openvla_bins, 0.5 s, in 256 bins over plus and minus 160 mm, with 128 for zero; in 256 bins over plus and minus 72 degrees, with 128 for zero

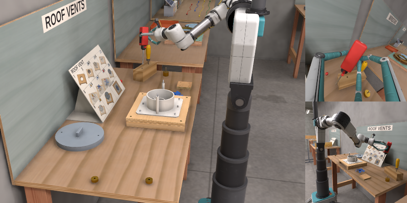R -40 -386 2095, -55 -9 83, 83 -4 55, 30, tips 0 -34 198, 4 15 194, -4 15 194. Base. Camera 850, 0 -90 -43

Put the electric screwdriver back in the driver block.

118 134 157 149 126 124 57 128 128 128 128 128 128 128 128 128 128 128 128
